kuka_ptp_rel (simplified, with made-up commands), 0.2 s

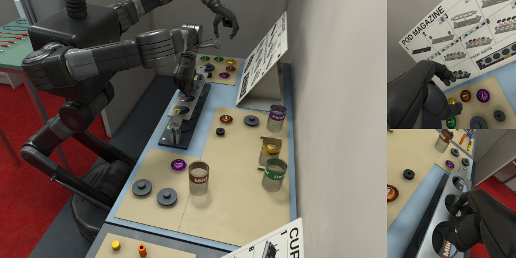R joints 108 -11 -104 81 -76 114 4, 395 51 80, 5 -1 -100, -7 -100 1, 3, tips 17 35 107, 19 62 108, 6 45 63, -10 43 56, -22 42 50. L joints 110 78 -85 115 74 -81 47, 469 378 190, 0 0 -100, -98 -17 0, 44, tips 15 -17 124, 24 -77 126, 6 -76 125, -10 -40 66, -22 -40 59. Torso joints 225. Base. Camera 630 -805 660, -19 74 -65, 97 25 0

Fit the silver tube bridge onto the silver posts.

R: PTP_REL {A1 -1.45, A2 0.41, A3 1.21, A4 0.15, A5 -1.56, A6 1.18, A7 0.39}
R: GRIP(0.0)
L: PTP_REL {A1 0.05, A2 -0.02, A3 0.04, A4 -0.01, A5 0.03, A6 -0.06, A7 -0.01}
L: GRIP(44.2)
